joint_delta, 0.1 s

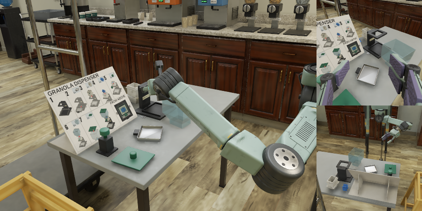R joints -68 80 67 105 61 57 34, 779 -34 304, 39 -82 -41, -90 -43 0, 75. Torso joints 613. Base. Camera 514 911 686, 24 -88 -42, -97 -25 -4

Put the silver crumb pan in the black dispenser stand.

R556482531442513512556472
